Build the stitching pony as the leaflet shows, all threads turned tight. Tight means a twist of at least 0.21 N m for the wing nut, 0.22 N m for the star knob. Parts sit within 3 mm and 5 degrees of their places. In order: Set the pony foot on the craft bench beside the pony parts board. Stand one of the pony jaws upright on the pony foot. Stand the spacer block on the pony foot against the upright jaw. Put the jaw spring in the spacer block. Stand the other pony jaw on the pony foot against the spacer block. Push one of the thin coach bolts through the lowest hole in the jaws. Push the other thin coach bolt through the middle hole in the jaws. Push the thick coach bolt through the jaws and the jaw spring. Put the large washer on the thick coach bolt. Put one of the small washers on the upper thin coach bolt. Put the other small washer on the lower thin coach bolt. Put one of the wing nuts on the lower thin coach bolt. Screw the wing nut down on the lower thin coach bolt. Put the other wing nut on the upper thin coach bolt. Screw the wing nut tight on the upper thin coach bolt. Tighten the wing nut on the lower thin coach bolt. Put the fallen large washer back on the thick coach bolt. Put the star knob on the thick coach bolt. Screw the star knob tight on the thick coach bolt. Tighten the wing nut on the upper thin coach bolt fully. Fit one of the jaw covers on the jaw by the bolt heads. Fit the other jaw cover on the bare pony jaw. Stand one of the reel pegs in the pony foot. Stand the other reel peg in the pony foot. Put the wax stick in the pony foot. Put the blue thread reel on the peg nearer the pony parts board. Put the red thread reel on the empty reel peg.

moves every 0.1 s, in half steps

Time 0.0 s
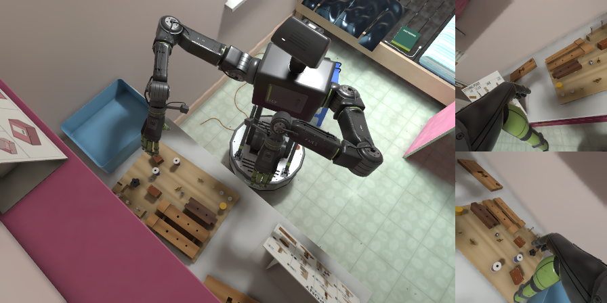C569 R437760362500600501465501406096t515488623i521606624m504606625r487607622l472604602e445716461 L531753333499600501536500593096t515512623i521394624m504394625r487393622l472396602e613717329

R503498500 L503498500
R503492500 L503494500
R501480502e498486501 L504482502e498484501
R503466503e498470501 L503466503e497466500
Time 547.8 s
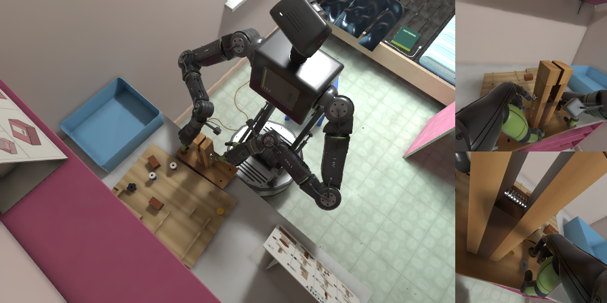C569 R463805376501600501427501432021t517522606i517572608m506543574r490540566l479539560e459769465 L495775358439570538560509580043t515493624i515414625m506457574r490460566l478461560e595760309

L495498504500500500500
L498496504504500497500
L499494502506500497500
L499494502507500495500
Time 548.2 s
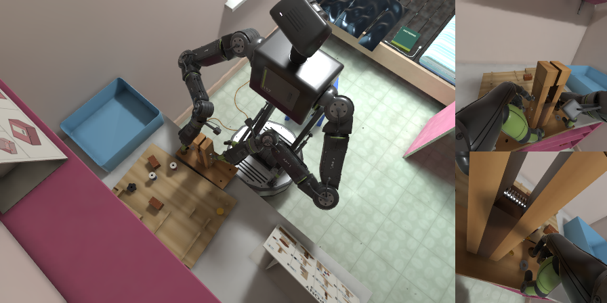C569 R462805376501600501427501432021t517522606i517572608m506543574r490540566l479539560e459769465 L494775359440570539560507580043t515493624i515414625m506457574r490460566l478461560e593760309

L500494500507500495500
L500494500508500493500
L498494499512500491500
L498492499513500489500
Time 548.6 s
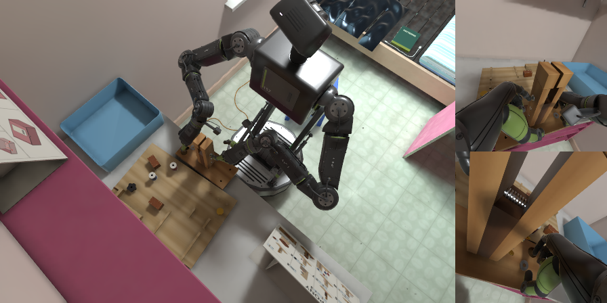C569 R463805376501600501427501432021t517522606i517572608m506543574r490540566l479539560e459769465 L494774359444570544560498580043t515493624i515414625m506457574r490460566l478461560e592759308

L499492497515500490500
L501492498515500490500e496480491
L501492498515500490500
L499492497513500489500
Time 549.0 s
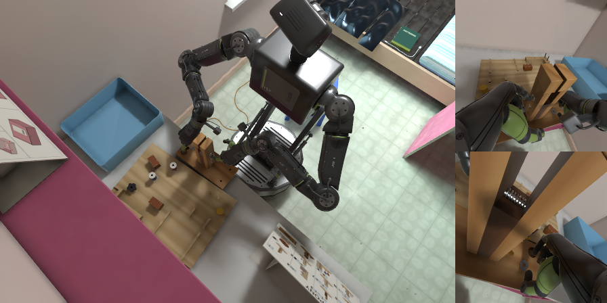C569 R463805376501600501427501432021t517522606i517572608m506543574r490540566l479539560e459769465 L493772359450569552559484579043t515493624i515414625m506457574r490460566l478461560e591755306

L498494499512500491500
L499492502510502494500
hold
hold
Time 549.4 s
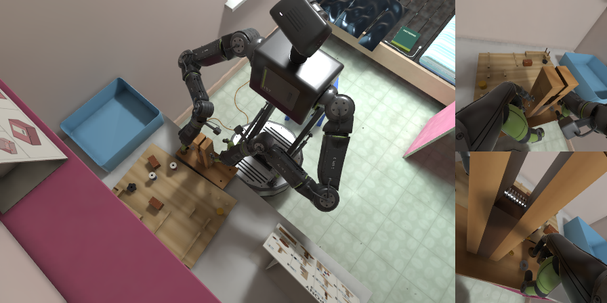C569 R463805376501600501427501432021t517522606i517572608m506543574r490540566l479539560e459769465 L493771359453568557559476577043t515493624i515414625m506457574r490460566l478461560e590753306

hold
R502516501
R502534501
R504536502
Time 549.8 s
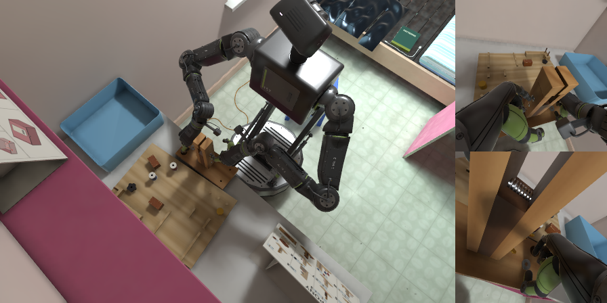C569 R463808376501600501427501432021t517521606i517572608m506543574r490540566l479539560e460770466 L493771359453568557559476577043t515493624i515414625m506457574r490460566l478461560e590753306

R502526501
R502514501
hold
hold
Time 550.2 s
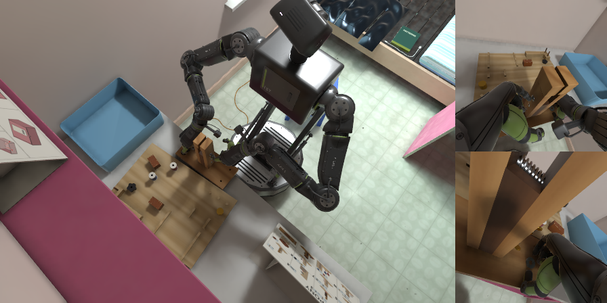C569 R463812376500600501427501432021t517522606i517571607m506543574r490540566l479539560e461771467 L493771359453568557559476577043t515493624i515414625m506457574r490460566l478461560e590754306

R504502502500500500500t501505500i501496501
hold
Ri501495500
Rt500503500i500495500
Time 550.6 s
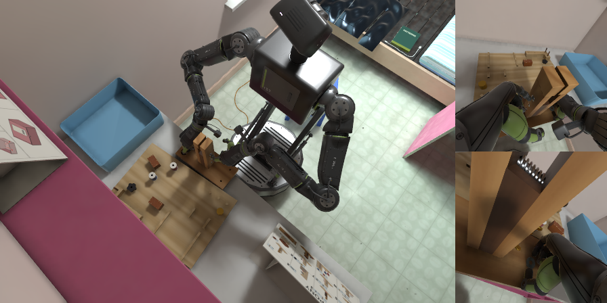C569 R463812376500600500427501432015t517526606i518567607m506543574r490540566l479539560e461771467 L493771359453568557559476577043t515493624i515414625m506457574r490460566l478461560e590754306

Ri500495500
Rt499497500
Ri501496500
Ri501496501
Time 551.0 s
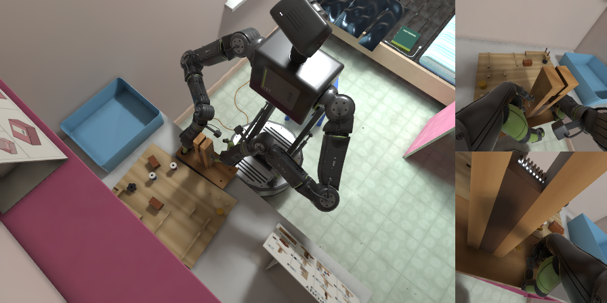C569 R463812376500600501427501432014t517525606i518562607m506543574r490540566l479539560e461771467 L493771359453568557559476577043t515493624i515414625m506457574r490460566l478461560e590754306

Ri500496501
Ri500496501
Ri500496500
Ri500495500
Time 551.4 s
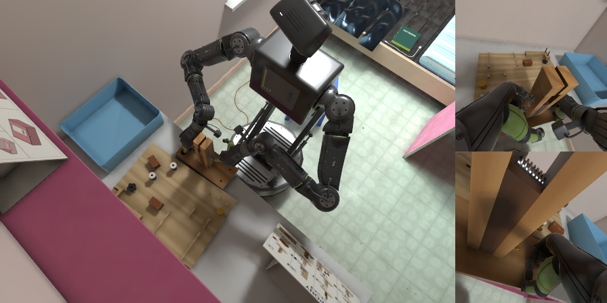C569 R463812376500600500427501432013t516523606i518558607m506543574r490540566l479539560e461771467 L493771359453568557559476577043t515493624i515414625m506457574r490460566l478461560e590754306

hold
Ri500500501
Rt501503499i500499499m500500499r500500499l500500499
Rt501505499i501498498m500500497r500500497l501500497
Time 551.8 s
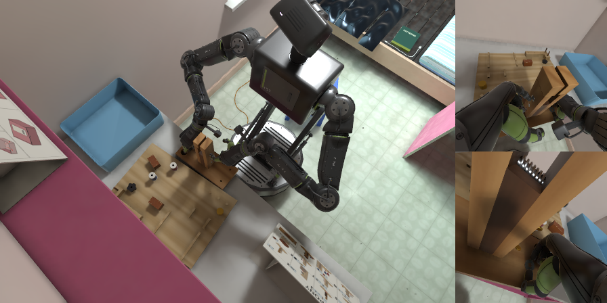C569 R463812376500600500427501432012t517524606i518557607m506543574r490540565l479539559e461771467 L493771359453568557559476577043t515493624i515414625m506457574r490460566l478461560e590754306

hold
Ri500496499m500500497r500500497
Rt500502499m500500497r500500497l500500498
Rm500500497l500500498
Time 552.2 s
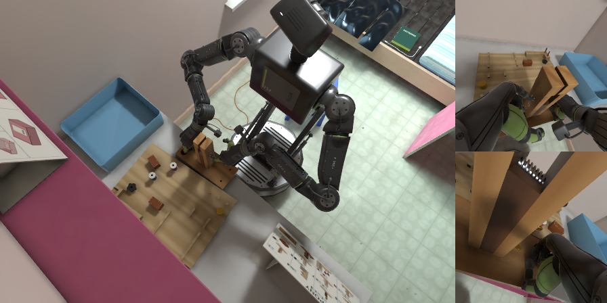C569 R463812376500600501427501432011t517526607i518559608m506544570r490540562l479539556e461771467 L493771359453568557559476577043t515493624i515414625m506457574r490460566l478461560e590754306

Ri501495498m500500497r500500497l500500498
R499498502m500500497l500501498
R499492502
R500482500m500500497r500501498l500501498
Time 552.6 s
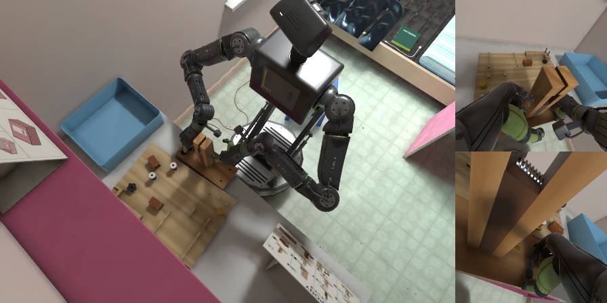C569 R463811377501600501427501432011t517525607i518559608m506544567r490540559l479540554e461771467 L493771359453568557559476577043t515493624i515414625m506457574r490460566l478461560e590754306

R502472501
R502468501t500500499i501496498m500501499r499501499l500501499
R502466501m500501501r499501501l500500501
R502470501m500500502
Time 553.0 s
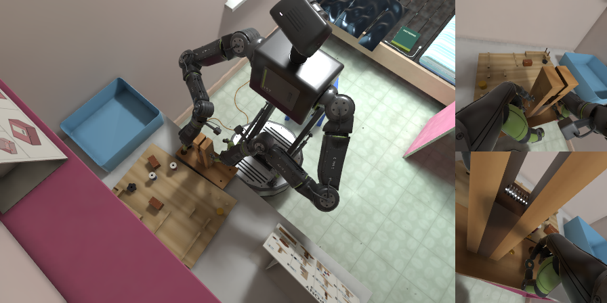C569 R463805376501600501427501432012t517525607i519558608m506544566r490541559l478541553e460769466 L493771359453568557559476577043t515493624i515414625m506457574r490460566l478461560e590754306

Rm500500502r500500502
Ri500497499l501500501
hold
hold
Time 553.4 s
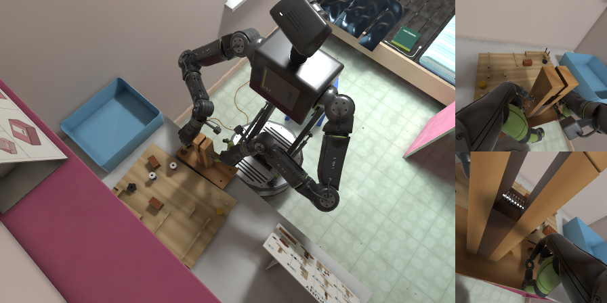C569 R463804376500600501427501432012t517524607i518558608m506544567r490541560l479540554e459769465 L493771359453568557559476577043t515493624i515414625m506457574r490460566l478461560e590754306

R503484499493502492500e492490507
R502472496487502482500e489482517
R500464496484502475500 L501498503
R500460496481500472500
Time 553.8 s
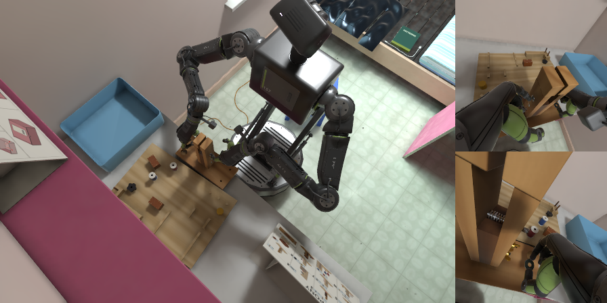C569 R463798375515599491426505433012t517524607i518558608m506544567r490541560l479540554e458766468 L493771359453568557559476577043t515493624i515414625m506457574r490460566l478461560e589754306

R500462496478500470500
R500466496478502470500
R500468496478502470500
R500472496478502470500
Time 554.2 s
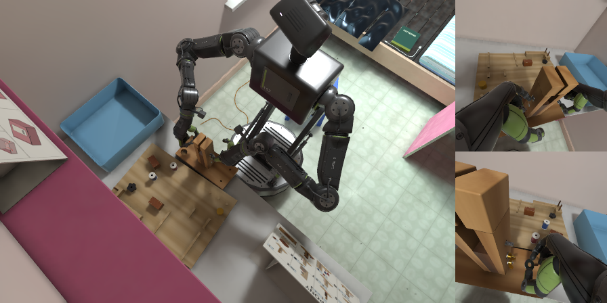C569 R464790373536590475427510432012t517524607i518558608m506544567r490541560l479540554e457762476 L493771359453568557559476577043t515493624i515414625m506457574r490460566l478461560e589754306

R500474496479502471500
R501476494480502469500
R503480495479502468500
R505482496478502470500
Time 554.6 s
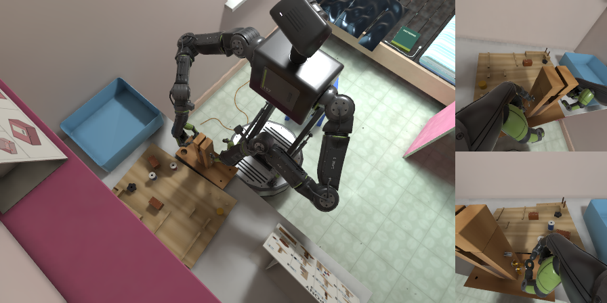C569 R464786371555574461429516432012t517524607i518558608m506544567r490541560l479540554e459760482 L493771359453568557559476577043t515493624i515414625m506457574r490460566l478461560e589754306

R505484496478502470500
R506486494478502470500
R506488494479502471500 L502498501500500500500
R507490495479500471500
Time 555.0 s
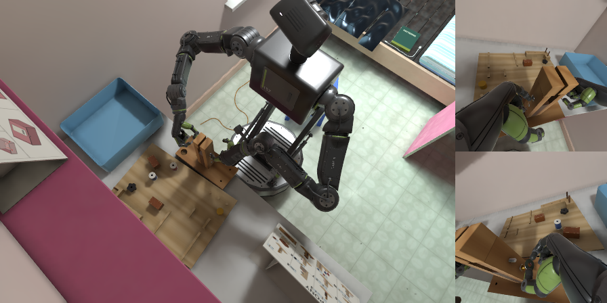C569 R466782369568553450432521430012t517524607i518558608m506544567r490541560l479540554e461761486 L493771359453568557559476577043t515493624i515414625m506457574r490460566l478461560e589754306

R508490493478500470500
R508492493478502470500
R507492495479502471500
R507494495480502469500
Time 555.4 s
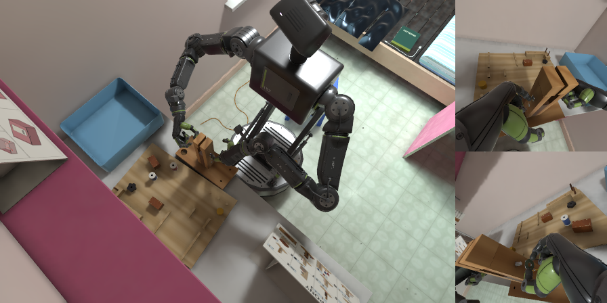C569 R467780368577528442436524427012t517524607i518558608m506544567r490541560l479540554e466766487 L493771359453568557559476577043t515493624i515414625m506457574r490460566l478461560e589754306

R507494495480502469500 Li500501500
R507494495479502471500
R506494497481502476500
R505496498487502482500
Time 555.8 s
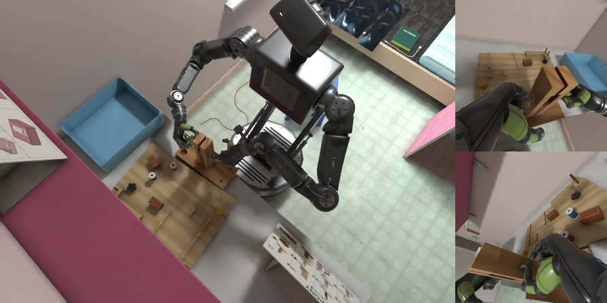C569 R468778367579504438440526425012t517524607i518558608m506544567r490541560l479540554e474775484 L493771359453568557559476577042t515493624i515414625m506457574r490460566l478461560e589754306

R503496499494500490500
hold
hold
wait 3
R504498500
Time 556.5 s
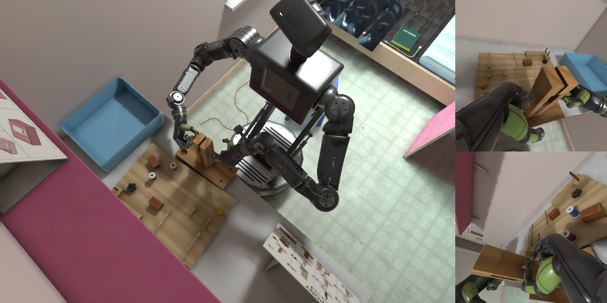C569 R468778366579501438441527424012t517524607i518558608m506544567r490541560l479540554e476777484 L493771359453568557559476577042t515493624i515414625m506457574r490460566l478461560e589754306

R504496500
Li501500500
hold
hold
R506500497498502499500
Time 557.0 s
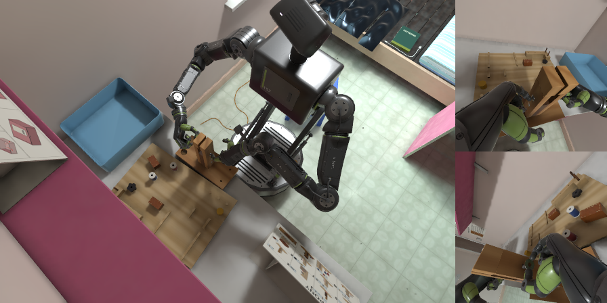C569 R468777366579501439441527424012t517524607i518558608m506544567r490541560l479540554e476777484 L493771359453568557559476577042t515493624i515414625m506457574r490460566l478461560e589754306

R509502491496502498500
R511502492 Li500499501
R508500493
R506498497
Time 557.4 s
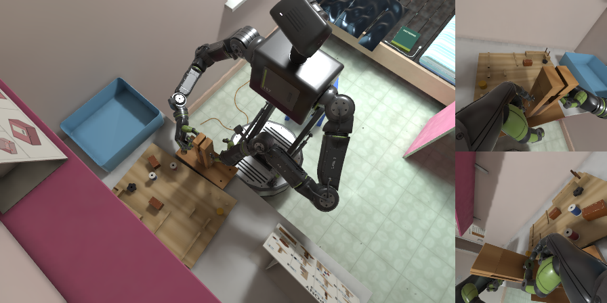C569 R470778365578499438440526424012t517524607i518558608m506544567r490541560l479540554e477779483 L493771359453568557559476577043t515493624i515413626m506457574r490460566l478461560e589754306

hold
hold
R504498502499504497500 Li501500499
R505498503498506495500
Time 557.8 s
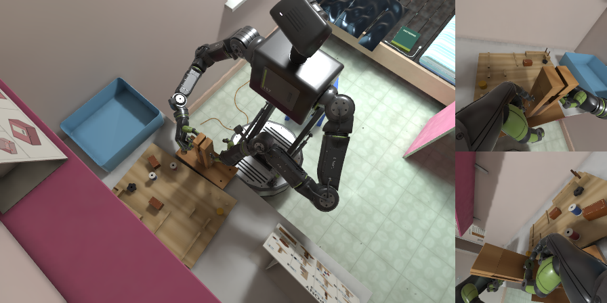C569 R470778365578498437440527425012t517524607i518558608m506544567r490541560l479540554e477779483 L493771359453568557559476577043t515493624i515414626m506457574r490460566l478461560e589754306

R506498501
R508496498
R507498495
R506498497 Li500501500
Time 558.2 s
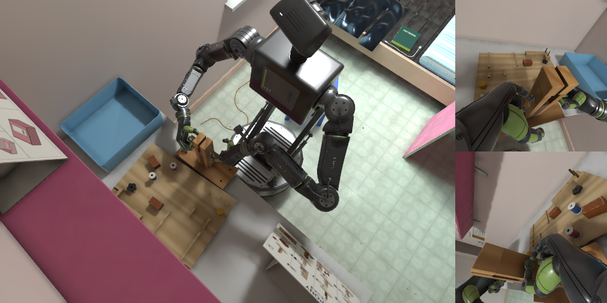C569 R471778364577497436439527426012t517524607i518558608m506544567r490541560l479540554e478779483 L493771359453568557559476577043t515493624i515413625m506457574r490460566l478461560e589754306

R508498498
R509496496
R510498494
R510498494
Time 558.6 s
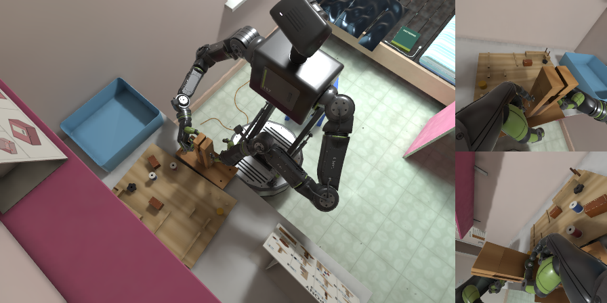C569 R472778363577497436439527426012t517524607i518558608m506544567r490541560l479540554e478779482 L493771359453568557559476577043t515493624i515414625m506457574r490460566l478461560e589754306

hold
hold
hold
Rt499501499m500500501 Li500501501
Rt499500500i500499499
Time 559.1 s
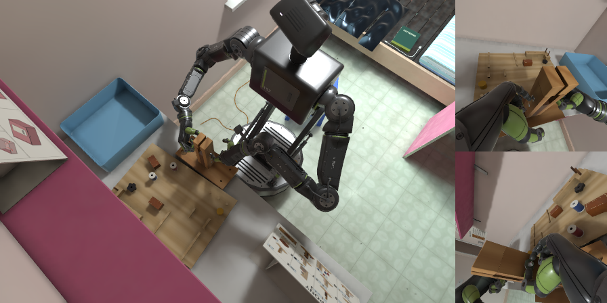C569 R473778363577497436439527426012t517524607i518558608m506544567r490541560l479540554e478779482 L493771359453568557559476577043t515493624i515414625m506457574r490460566l478461560e589754306

Rt500499500i500501500m500500499
Rt500497500i500503500m500500499
Rt500495500i499505500
Rt499493500i498514500m500500503r500500502l500500502
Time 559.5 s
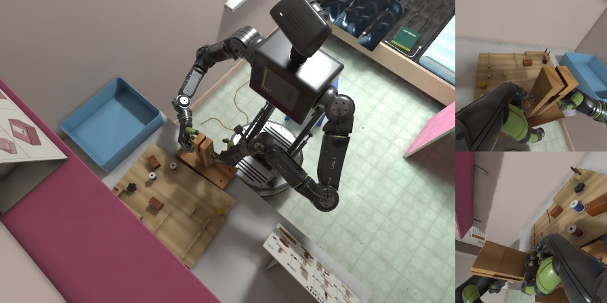C569 R473778362577497436439527426016t516522607i518560608m506544567r490541560l479540554e478779482 L493771359453568557559476577042t515493624i515414626m506457574r490460566l478461560e589754306

Rt500498500m500499505r500499503
Rt500502500m500500506r500498503l500500503 Li500500499
Rm500500504r500499503
Rm500500503l500500502 L504500500497500501500
